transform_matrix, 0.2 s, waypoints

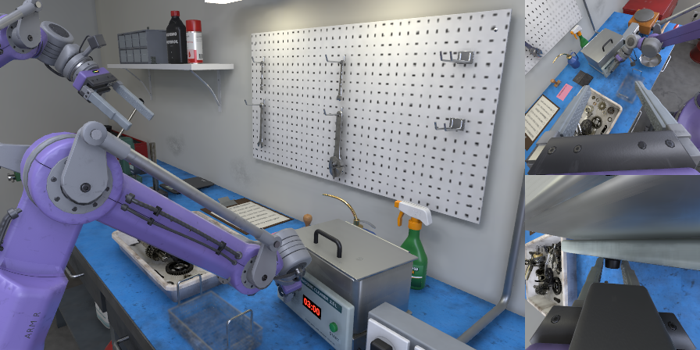R 571 -54 62, 42 52 -74, -10 -79 -61, 32. L 342 165 462, 50 -57 -65, -80 -59 -9, 80. Camera 21 -678 580, 59 76 -27, 78 -62 -1
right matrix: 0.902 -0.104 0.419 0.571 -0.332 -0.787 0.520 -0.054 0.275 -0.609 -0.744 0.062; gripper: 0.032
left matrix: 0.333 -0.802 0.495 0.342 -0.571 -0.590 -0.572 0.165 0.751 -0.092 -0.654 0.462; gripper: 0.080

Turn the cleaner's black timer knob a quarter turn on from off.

right matrix: 0.900 -0.108 0.422 0.571 -0.337 -0.786 0.518 -0.055 0.276 -0.609 -0.744 0.062; gripper: 0.000
